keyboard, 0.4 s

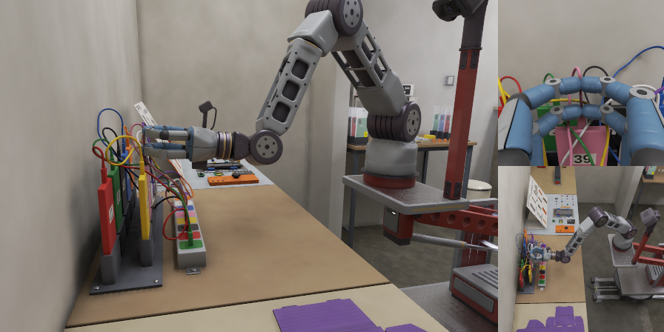R -215 96 700, -97 -11 -23, -23 -1 97, 0, tips 18 -6 132, 18 6 132, -18 8 131, -18 -7 131. Base. Camera 310, 0 21 98, 100 0 0

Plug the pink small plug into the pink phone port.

> f10
